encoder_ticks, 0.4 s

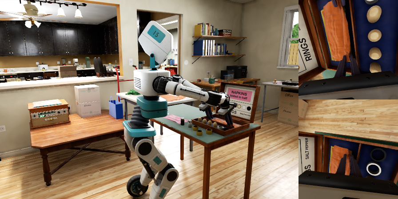R joints 73 43 -85 88 63 -62 -53, 612 -221 42, 42 9 -90, -88 -20 -43, 15. L joints 86 -1 -106 72 -116 74 4, 568 -31 41, 42 9 -90, -88 -20 -43, 15. Torso joints 281. Base. Camera -464 -1428 578, 32 92 -21, 94 -33 -2
2880,2542,1079,3046,2767,1345,1440,15,3026,2034,842,2867,733,2886,2092,15,281,0,0,2048

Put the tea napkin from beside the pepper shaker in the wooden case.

2897,2556,1087,3074,2788,1311,1441,15,3045,2044,859,2891,757,2910,2088,15,281,0,0,2048
